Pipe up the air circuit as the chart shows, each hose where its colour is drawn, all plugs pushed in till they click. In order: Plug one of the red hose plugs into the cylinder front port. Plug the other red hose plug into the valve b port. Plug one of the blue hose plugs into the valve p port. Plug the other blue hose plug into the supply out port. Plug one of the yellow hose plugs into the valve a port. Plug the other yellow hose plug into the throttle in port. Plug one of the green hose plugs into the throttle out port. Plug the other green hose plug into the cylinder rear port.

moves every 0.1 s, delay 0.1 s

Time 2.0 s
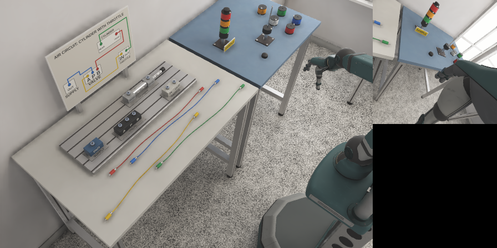C552 R639769522499600500477500597096t515488623i521606624m504606625e670689414

hold
Rm500498500
Ri498500500m500481499
Ri496500500m500456485
Ri495500500m501445462
Rm502459456
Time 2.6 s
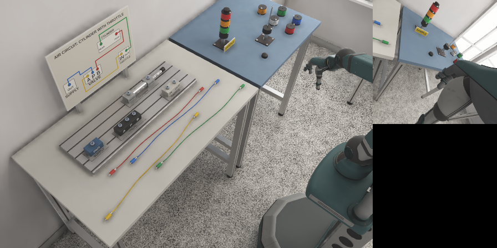C552 R639769522499600500477500597086t515488623i518605624m504572617e670689414

Ri498500500m502483469
hold
Rm500499494
Rm500500496
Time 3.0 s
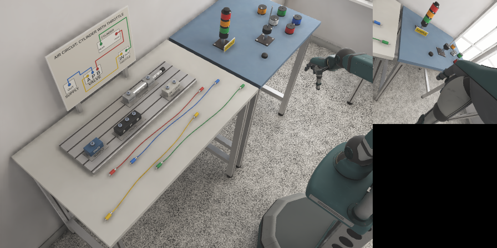C552 R639769522499600500477500597072t515488623i516605624m506544578e670689414

Rm500500497 B501500503
B502500509
B504500519
B507500529
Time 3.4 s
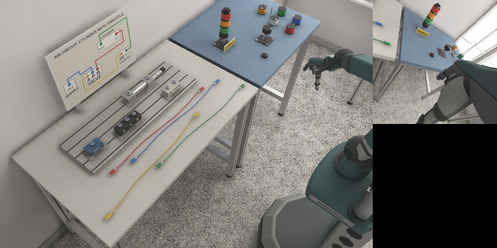C552 R636769522499600500475500597072t515488623i516605624m506544575e669689414

R499500500 B510500537
B512500545
B513501554
B514501561
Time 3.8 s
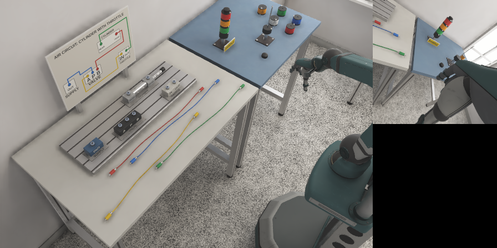C552 R621769519499600500463500593072t515488623i516605624m506544575e667689416

B516501566
B518501570
R499500500 B519501574
B520501578
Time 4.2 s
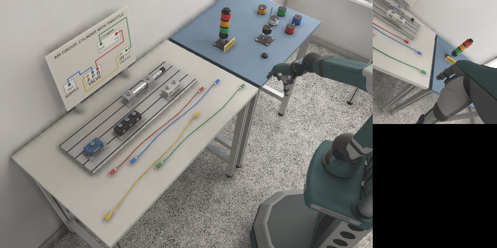C552 R596769510499600500445500584072t515488623i516605624m506544575e662689418

R500500499 B520502580
B520502582
B520502580
B520502578
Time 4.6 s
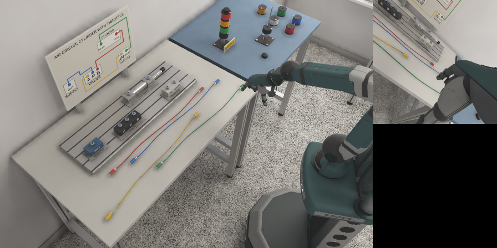C552 R569769492500600499426500568072t515488623i516605624m506544575e656689420

B519502575
B518501572
B517501567
B515501562
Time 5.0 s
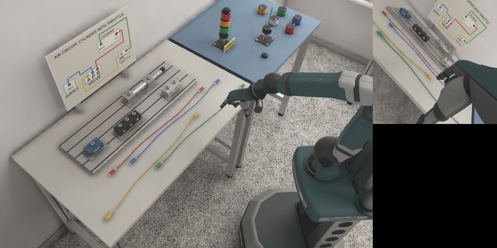C552 R547769468500600499412500547072t515488623i516605624m506544575e648689420

B514501556
B512501549
B510501540
R500500501 B508501531
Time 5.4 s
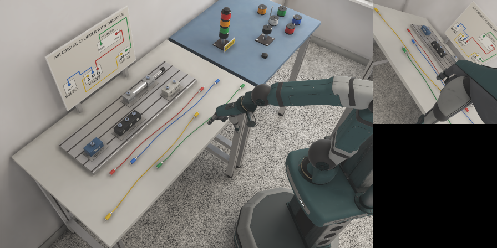C552 R536769451500600499406500533072t515488623i516605624m506544575e644689419

B506501522
B503501513
hold
hold
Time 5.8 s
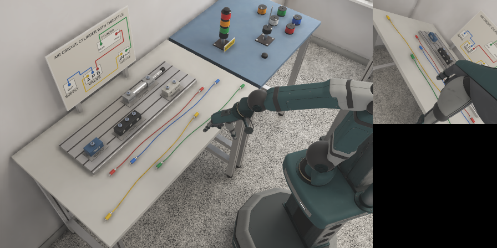C552 R534769446500600499404500529072t515488623i516605624m506544575e643689418

hold
R493503511502500500500t500502501i500498501 B500500500
R485506523504499500500t500512501i500489501
R479509535506499500500i500489501
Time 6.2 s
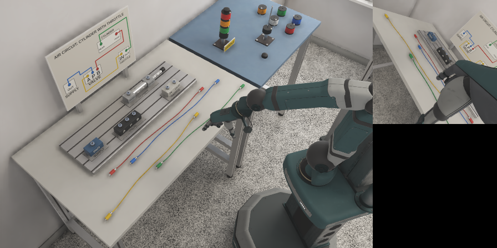C552 R531771451500600502404499528067t515490624i516601625m506544575e638688420

R477511545508499500500t500512501i499487498
R479512551509499500500t500507499i499487489
R481512554509499499500t500504498i501486483
R484511556509500499500t500506493i501490486
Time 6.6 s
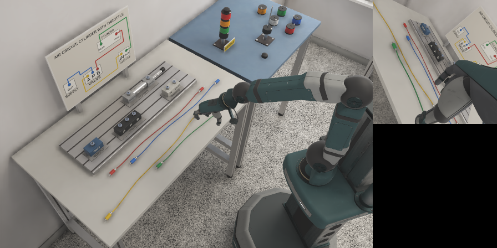C552 R521775472501599514404497527044t515503624i515581615m506544575e622687426

R486511557509500499500t500511486i501491493
R490511558509500498500t500510484i501490498
R493511559509500498500t501510488i501494499
R496511559509500498500t501510494i501496500
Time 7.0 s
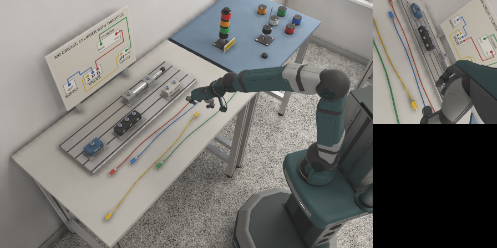C552 R516780497504597526404497526026t516516608i517570608m506544575e608690436

R499511559509500498500t501509498
R502510559509500497500t500503499i501493498m500500498
R505510559508500497500t500499500i500499500m500500499
R508513558508501497500t500501500
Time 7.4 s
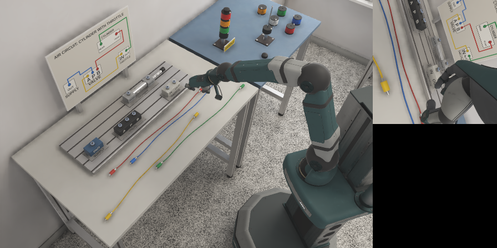C552 R515784519507593536403498526016t517524606i518566607m506544574e601694444

R509519554507500497500t501507498i501495498m500500499
R509529544506500497500t501503500i500501500m500500501
R508538533505500498500
R506536519
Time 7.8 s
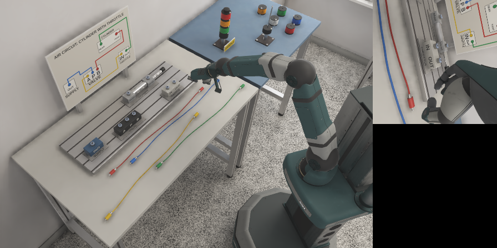C552 R518795540512589543403500526013t517527606i518565607m506544574e595701456

R503528508
R502514502
R501505500
hold
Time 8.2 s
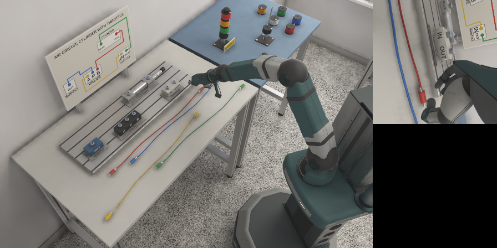C552 R520805543512588545403500526015t518526606i518568607m506544574e591706462

hold
R500507500500500500500
R500515500t500504500i500495500
R500519500
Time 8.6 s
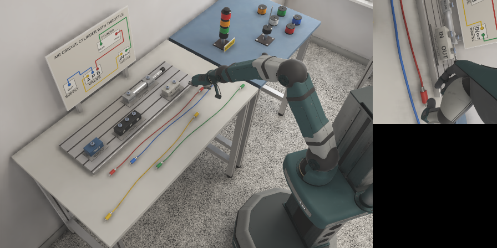C552 R520807543512588545403500526015t517526606i518568607m506544574e591706463

R500516500i500495500
R500509500t500503500i501495500
R500504500i501495500
Rt500502500i500495500
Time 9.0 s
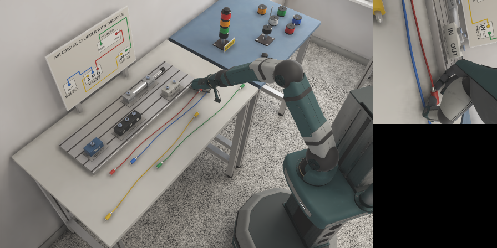C552 R519812544512588545403500526007t518531607i518561608m506544574e589709465

Ri499500500
Rt501507496i501494496m500500498
Rt502515491i503486491m500500497
Rt502517490i503483490m500500497
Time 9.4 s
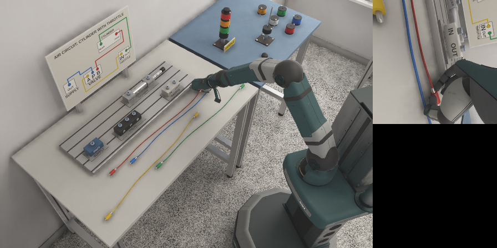C552 R520813543512588545404500526003t518533606i519558606m506544573e588709465

Rt501513493i502488494m500500497
Rt501510495i501490496m500500497
Rt501509495i501491496m500500497
R500494500500502502500t501507496i501492497m500500497
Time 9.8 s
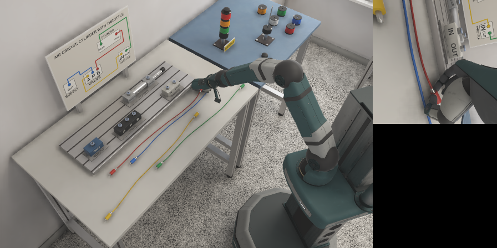C552 R519812543512588545403500526002t518534606i519558607m506544569e588709465

R499484500499504504500t501506497i501493497m500500497
R496473501497508508500t501505497i501494497m500500497
R490467502494512513500m500500497
R484468502493515517500i501495498m500500497
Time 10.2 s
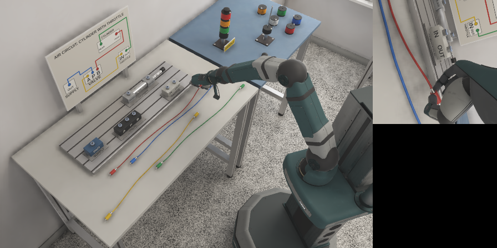C552 R517802544506592540408490538002t518534606i519557607m506544565e591705462

R480474503492516519500t500504498m500501498
R478479503491515520500t500505497i500494497
R476482503491514520500t501506497i501493497m500501499
R475483503491514521500t501507496i501492496
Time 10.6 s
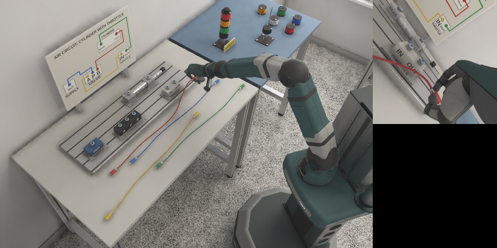C552 R508793544489595529423474557003t518534606i518558607m506545563e591705461

R475484503490513521500t501508495i502491495
R474484503490512521500t501510495i502490495
R474486503490511521500t501510494
R473488502489511521500
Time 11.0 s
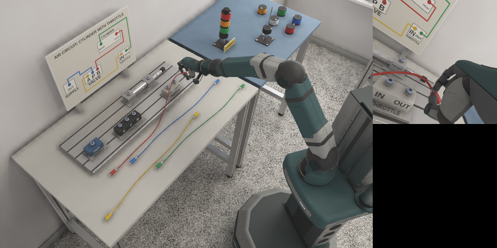C552 R496786545464591519446463575003t518534606i519557607m506545562e589706462

R472488503489510522500
R471490503488510522500
R470492503488509522500
R469494503488508522500
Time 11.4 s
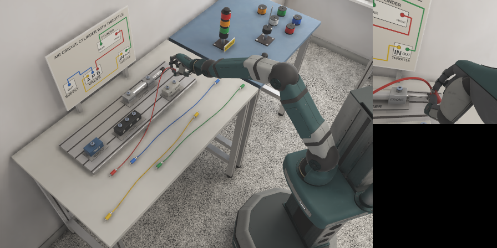C552 R481780547436576510473466590003t518534606i519557607m506545562e583712464

R467496503487507522500
R466498503486506522500
R465499504486505522500
R466503504487505521500
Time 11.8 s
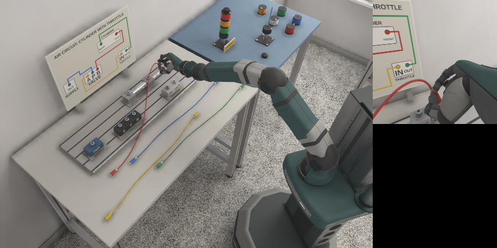C552 R465778548415553503491480598002t517534606i519557608m506545562e575721467

R469509503488504520500
R476514503490503516500
R486518502494501509500
R495515501498501504500
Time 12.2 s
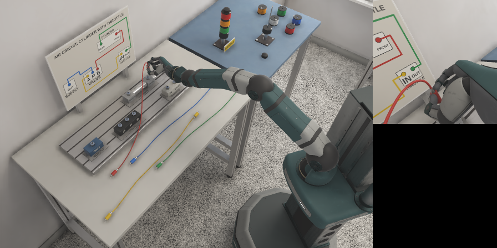C552 R454782549406534501498493600002t517534606i519557608m506545562e569731470

R499507500t502506497i501493496
R500501500500500501500t502503499i500496498
hold
Rt501503498
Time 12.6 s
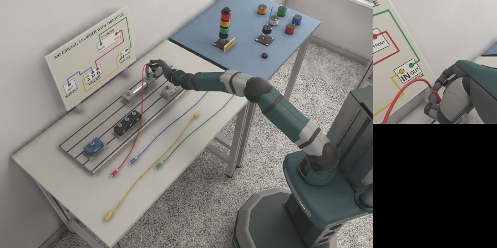C552 R454785549405531500499494600003t518534607i519557608m506545562e567735471

hold
hold
R500502500501500498500
R500504501502499497500
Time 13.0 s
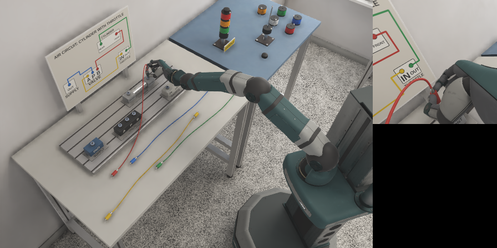C552 R454785549405532501499494600003t518533607i519557607m506545562e567735471

R501505501503499497500
R501505500502499497500
R500506500
R500506500
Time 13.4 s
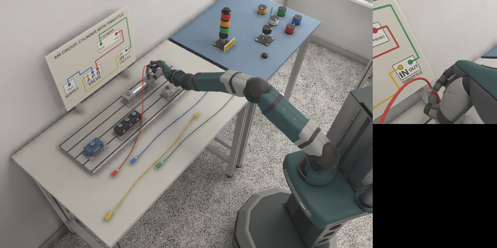C552 R454787549407536501497491600003t518533607i519557607m506545562e567736471

R500506500
R500505500
R500504500
R500504500501500500500t500503498
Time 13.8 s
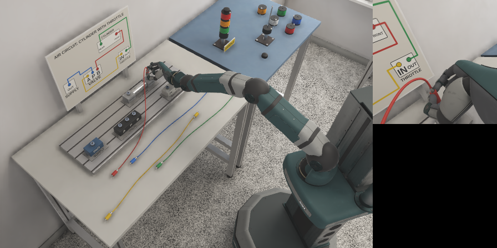C552 R454790549407536501497491600003t519534606i519558608m506545562e567737471

R500505499t500504497i501495497
Rt500506497i501494497
Rt500507497i501493496
Rt499508496i501491495
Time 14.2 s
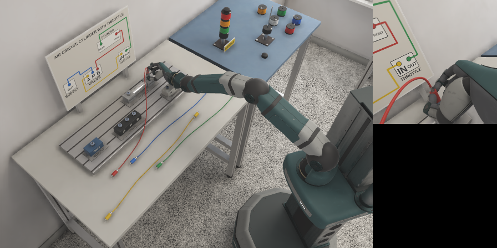C552 R454790549407536501497490599003t519534606i519558607m506545562e566737471

Ri501490495
Rt500509495
R500504500t500514493i503486492m500500501
R500506500t501520488i504481487
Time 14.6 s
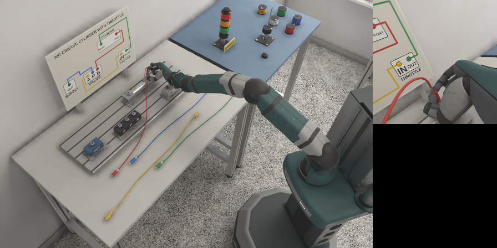C552 R454790549407535501497490599003t519534606i518558607m506545562e566737471

R499509499
R499511499t502522487i505479486
R500512499501500499500t501522487m500500499
R500514499502499499500
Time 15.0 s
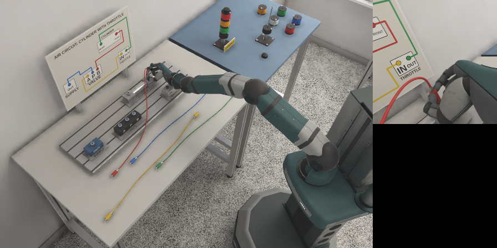C552 R454791549406535501497488599002t520535606i518558608m506545563e566738472

R500515499503499499500
hold
R500513499499500499500
hold
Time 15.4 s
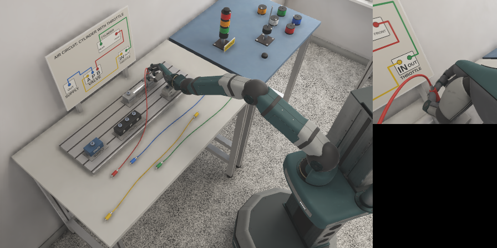C552 R454792549406535502496485599001t522536606i518558608m506545562e566739472

hold
R501513498499500499500
R501513496
R500510496
R498510497
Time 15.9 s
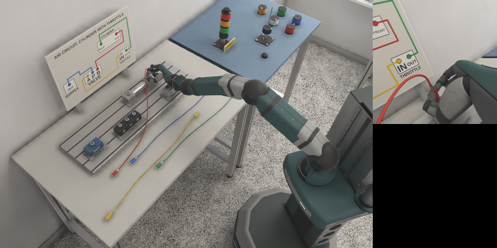C552 R454793549406535502496485599001t521536606i518558608m506545562e566739472

R497510498500500499500
R497510499
R497510501
R499510503
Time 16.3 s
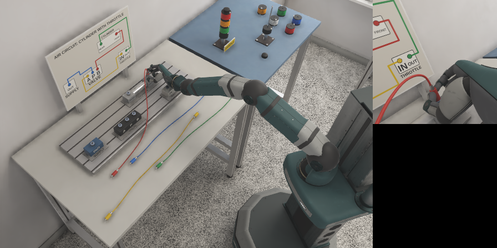C552 R454793549406535502496484599000t521537606i518558608m506545562e565740472

R500510503
R501511502
R502511501
R503511499500500499500
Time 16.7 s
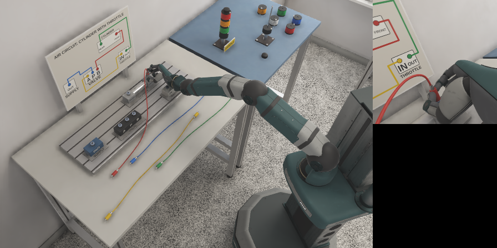C552 R454793549406535502496484599000t522536606i518558608m506545562e565740472

R503511498
R502511497
R501512497
R499512497499500499500
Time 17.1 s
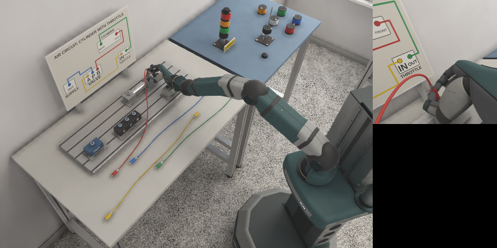C552 R454793549406535502496483598000t522537606i518559608m506545562e565740472

R499512498
R500512500
hold
hold
R500505500t499510494i502487493
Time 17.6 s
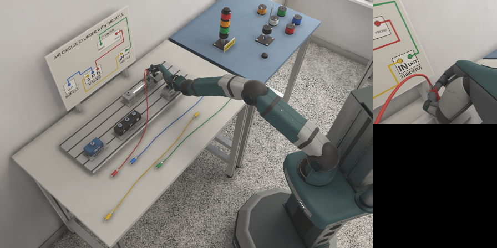C552 R454793549406535502496483598000t522537606i518558608m506545562e565740472

R500500500500500500500t500499500i500499500
R500499500t500498500i500502500
Rt501496501i500504500
R500499500t499493500i499508499m500499503
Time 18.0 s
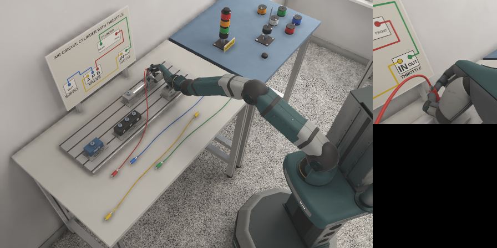C552 R454793549406535502496483598003t522535606i518560609m506545562e566740472

R501498500t497492500i499507499m500499506
R509496500500501500500t496496500i499504499
R518493499t497497500i500502500m500500506
R522488498500502499500m500500506
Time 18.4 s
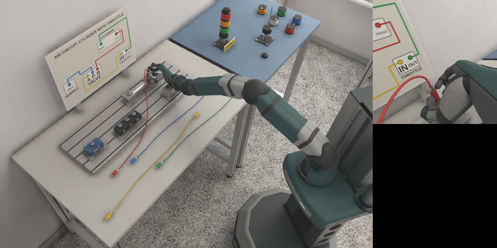C552 R455792549406535503496483598013t519527606i517567608m506544567e566738472

R521483497500501498500
R519472494500501496500t499499500m500500503
R516461490501499493500
R512456481501497490500
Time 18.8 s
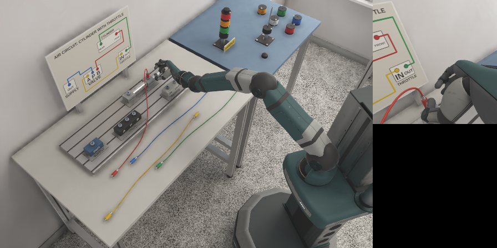C552 R465782547408539505498482598015t517526606i517568608m506544574e575722467

R506458471501495488500
R496474460501492487500
R486492450502490487500
R481505447502489487500
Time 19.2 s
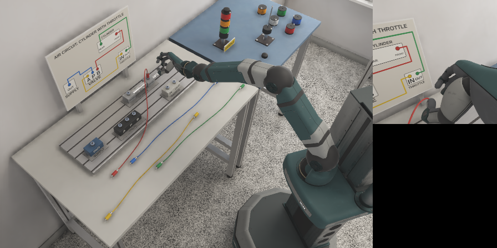C552 R467768532416554498486482597015t517526606i517568608m506544574e581710457

R479509446502488488500
R479510446502488489500
R479511446502488489500
R479511446502487489500
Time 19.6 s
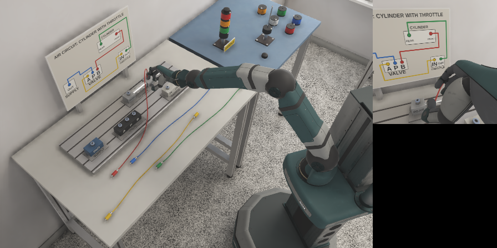C552 R460772512427567488468482593015t517526606i517568608m506544574e579708452

R479510446503487489500
R479511445503487489500
R479511445503487490500
R479511446503486490500
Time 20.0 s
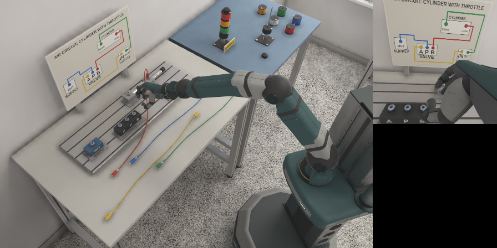C552 R451778486444580477446486583015t517526606i517568608m506544574e573710444

R479510446504486490500
R480511445504486490500
R480511445504486490500
R479510445504486491500
